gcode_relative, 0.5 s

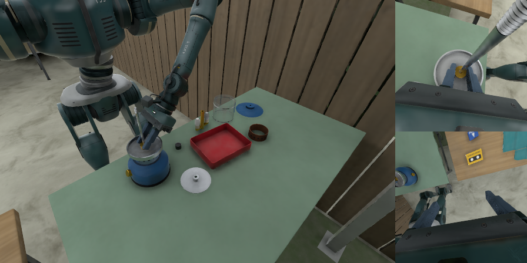R 322 -446 453, 0 0 -100, 0 -100 0, 110. L 408 -17 143, 0 -67 -74, -100 -1 1, 25. Base. Camera 858 -179 570, -58 50 -65, 65 76 0

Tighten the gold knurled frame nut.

T2 G91 G1 X-0.5 Y0.0 Z-0.1 A-0.1 B-0.1 C-47.2 S19.2
